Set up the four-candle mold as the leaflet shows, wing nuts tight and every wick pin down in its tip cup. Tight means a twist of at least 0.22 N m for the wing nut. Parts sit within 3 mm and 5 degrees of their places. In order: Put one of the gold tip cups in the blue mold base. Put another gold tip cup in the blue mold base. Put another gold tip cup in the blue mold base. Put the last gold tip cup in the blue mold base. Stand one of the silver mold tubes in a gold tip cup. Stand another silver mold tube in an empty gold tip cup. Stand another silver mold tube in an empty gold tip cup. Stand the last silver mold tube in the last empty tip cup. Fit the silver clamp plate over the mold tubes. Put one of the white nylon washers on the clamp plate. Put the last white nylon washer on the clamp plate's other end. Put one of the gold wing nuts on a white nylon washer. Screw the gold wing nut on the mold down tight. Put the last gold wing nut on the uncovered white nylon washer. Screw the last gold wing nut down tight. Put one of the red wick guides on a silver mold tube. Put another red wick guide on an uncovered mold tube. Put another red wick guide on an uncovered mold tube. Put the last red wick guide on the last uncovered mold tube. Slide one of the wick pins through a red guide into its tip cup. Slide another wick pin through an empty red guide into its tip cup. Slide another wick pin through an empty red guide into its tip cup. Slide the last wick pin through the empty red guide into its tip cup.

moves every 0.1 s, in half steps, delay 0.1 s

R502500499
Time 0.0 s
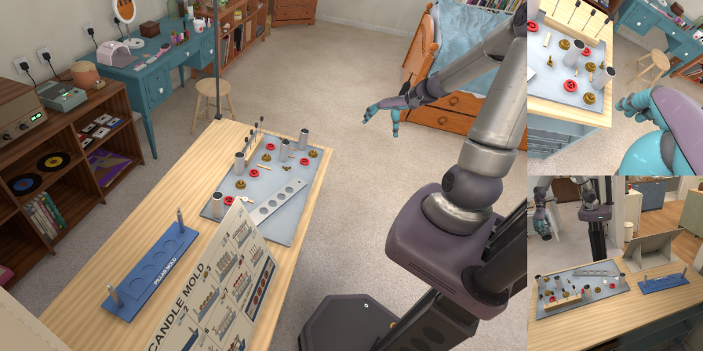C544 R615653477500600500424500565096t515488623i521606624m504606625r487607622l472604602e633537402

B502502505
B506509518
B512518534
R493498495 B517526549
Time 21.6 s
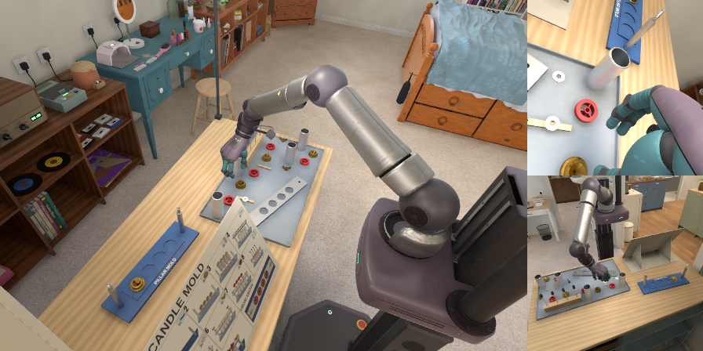C544 R491697457507599508434511426042t515518625i524575625m506576625r490540566l479539560e545589420

R512524514502498500500
hold
hold
hold
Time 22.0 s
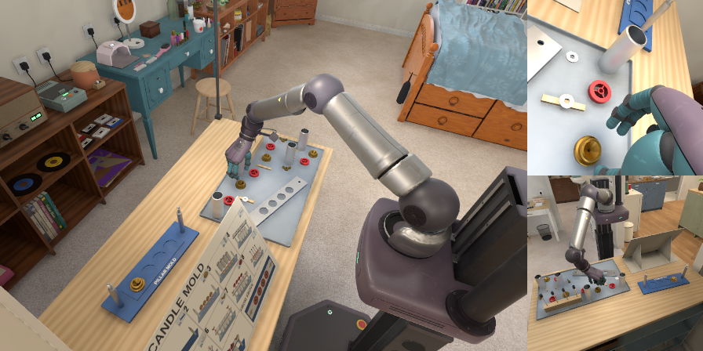C544 R494703461508599509435512425042t515518625i524575625m506576625r490540566l479539560e545595423

hold
hold
R499498496
R499498494
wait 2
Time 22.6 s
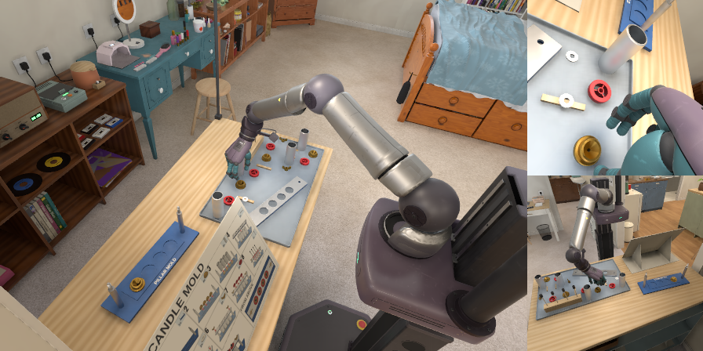C544 R494703461508599509435512425042t515518625i524575625m506576625r490540566l479539560e545595422

hold
hold
R502516498
R504536499
R504554499
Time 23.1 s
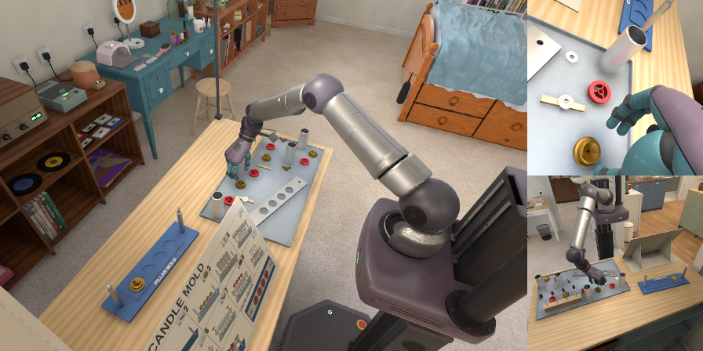C544 R494704461508599509435512425042t515518625i524575625m506576625r490540566l479539560e545595422

R504560499
R502556498
R502546498
R502530498
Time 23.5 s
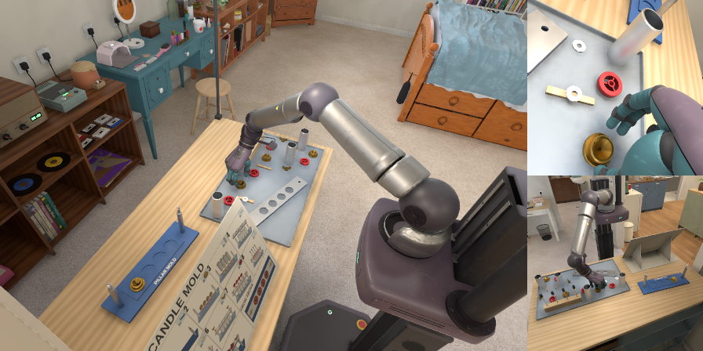C544 R494713461508599509435512425042t515518625i524575625m506576625r490540566l479539560e544603424

hold
hold
hold
hold
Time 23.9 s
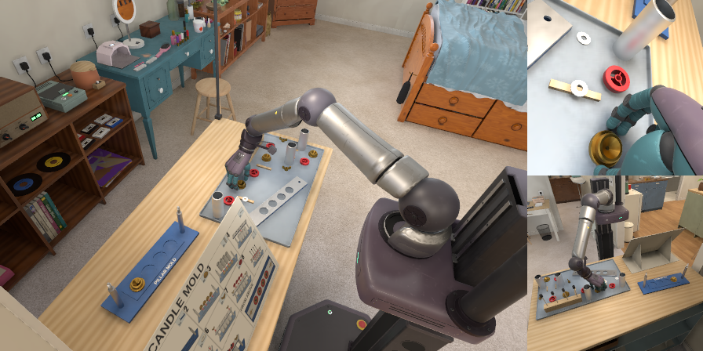C544 R494717461508599509435512425042t515518625i524575625m506576625r490540566l479539560e543606424

Rt500506500i500496500m500495500
hold
Rt500506500i500496500m500495500
Rt500505500i500496500m500495500
Rt500505500i500496500m500495500
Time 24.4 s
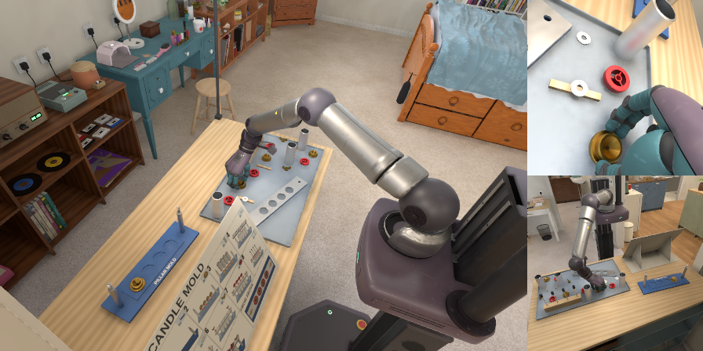C544 R494717461508599509435512425031t515524625i524571625m506571625r490540566l479539560e543606424

Rt499500500i500496500m500500499
Rt500503499i500500499m500498499
Rt500508498i500499500m500496499r500500499l500500499
Rt501510498r500500497l500500497
Ri500497500m500495499
Rt501509498m500494498r500500497
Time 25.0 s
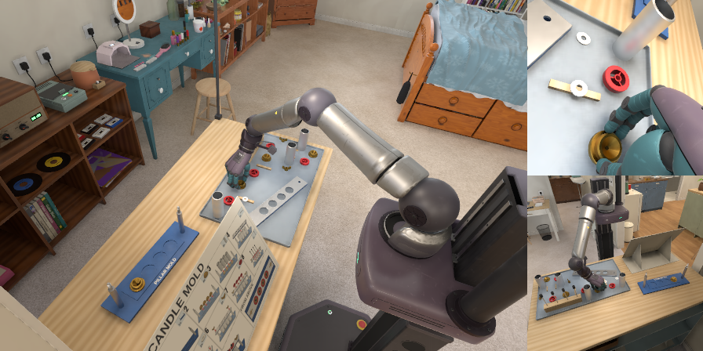C544 R494717461508599509435512425029t515526624i524569625m506571626r490540564l479539558e543606424

Rt501510498i499496499m500493498r500500497l501501498
Rt501511498i499496499m500492498l501501498
Rt501512497i499496499m500492497r500500497l501501498
Rr500501497l500500498
hold
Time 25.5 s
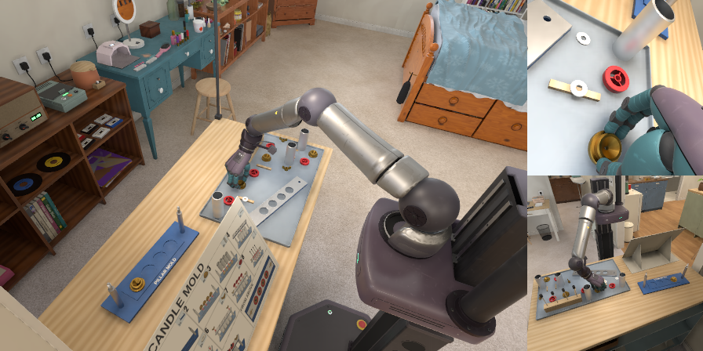C544 R494717461508599509435512425028t515526625i523568625m506570626r490540561l479540555e543606424

R502494498r500501497l500500498
R502470498e507480503
R502438498500502500500
R499404494500506500500t501506499i500496499m500497500r500501499l500501498
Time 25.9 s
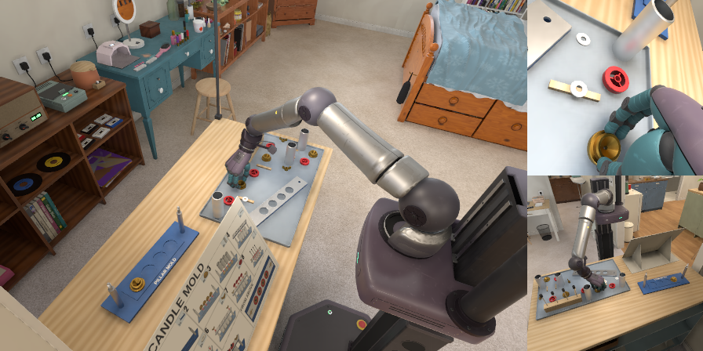C544 R494716461508599509435512425022t515530624i523567625m506567624r490541557l478540553e544605424

R494384487500508500500i500499500m500500501l500501499
R478382465500510500500t500501500i500499500m500499501r500501499l500501499
R464392441500512500500t499498502i501499501m500498501r500498509l501498508e496406450
R451408419500514500500m500497501e493414442
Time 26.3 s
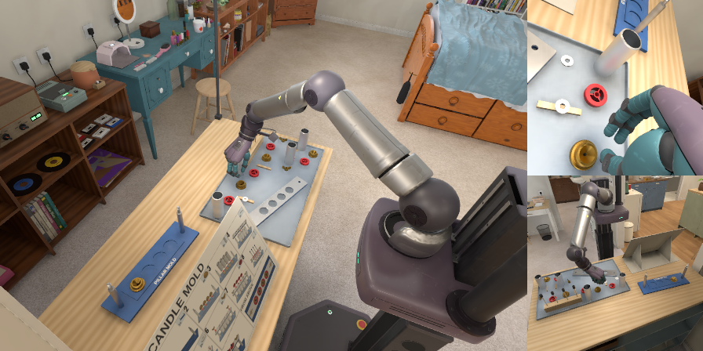C544 R493699459508599509432512427012t516536622i523564624m506563624r490542557l478541551e545590420

R451428419500514500500t499499502i500498501m500497501r500499508
R467456442t500503500i500496500m500496500
Rt500504500i500495500m500495500l500500501
Rt500504500i500495500m500495500
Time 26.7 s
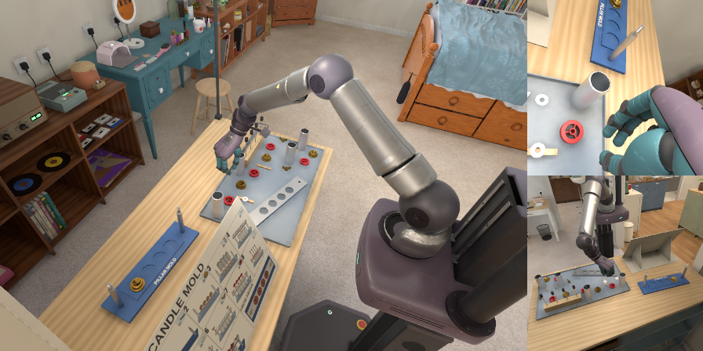C544 R484686446509599509427512433009t515536624i524561625m506559625r490540566l479539559e544577411

Rt500503500i500495500m500495500
Ri500497500m500498500
R509510509500498500500t500485500i500513500m500515500
R520530525500494500500t500479500i500520500m500520500
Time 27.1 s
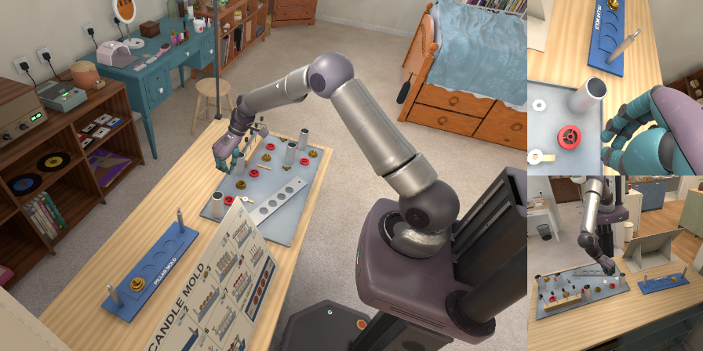C544 R484686446509599508427512433001t515539624i524556625m506554625r490540566l479539560e544577411

R533556545500490500500i500517500m500518500
R544574562500486500500
R546578564500484500500
R544572558500486500500
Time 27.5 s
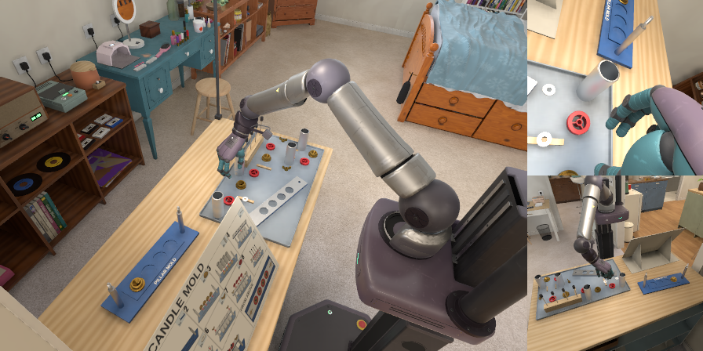C544 R488693452509599509430512430040t515519624i524575626m506574625r490540566l479539560e544584416

R531552542500490500500
R518530524
hold
R504502501
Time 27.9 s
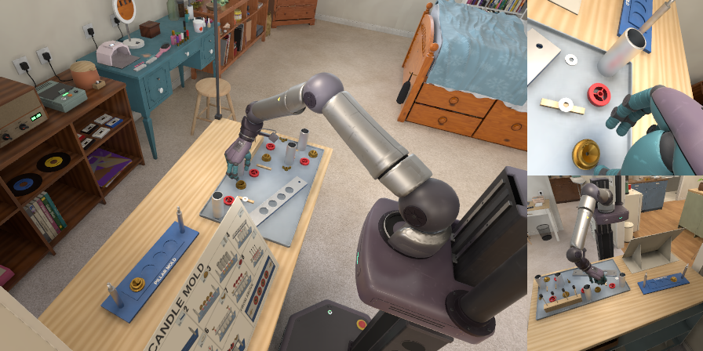C544 R494703461508599509435512425042t515518624i524575626m506575625r490540566l479539560e545595422

hold
hold
R502516498
R502536498e502528512
